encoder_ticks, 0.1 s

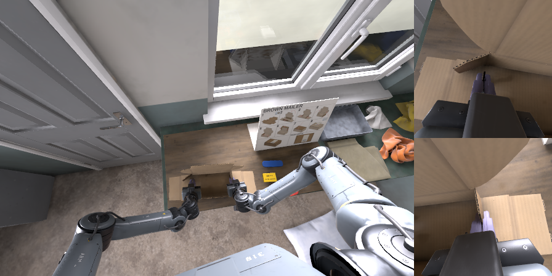R joints 38 34 -130 95 36 -64 99, 265 -184 32, 54 -7 -84, -15 -99 -1, 6. L joints 36 20 -123 84 32 -57 82, 320 38 33, 61 -13 -78, -21 -98 0, 6. Torso joints 706. Base. Head -17 69. Camera 214 -16 963, 35 -10 -93, -29 -96 0
2476,2430,564,3131,2460,1314,3177,6,2453,2274,649,3002,2415,1396,2984,6,706,0,0,2048,1859,2831

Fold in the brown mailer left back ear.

2470,2427,568,3120,2453,1320,3182,0,2455,2274,630,3008,2441,1394,2976,30,706,0,0,2048,1860,2831
